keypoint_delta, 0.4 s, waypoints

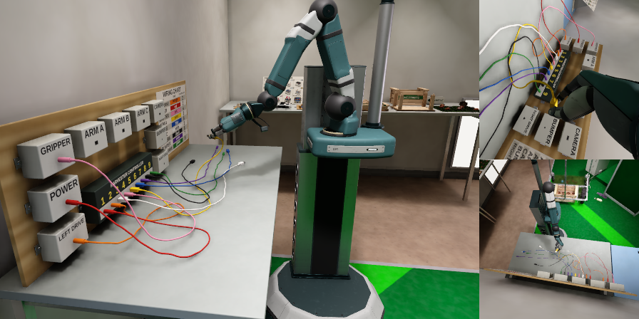R -100 290 1194, -71 54 44, -53 0 -85, 3, tips 15 33 125, 16 58 126, 7 44 63. Base. Camera 491, 0 31 95, 100 1 0

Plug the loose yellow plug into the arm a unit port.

R447477390473497460485497464t501516494i503483493m500500500 B500500500
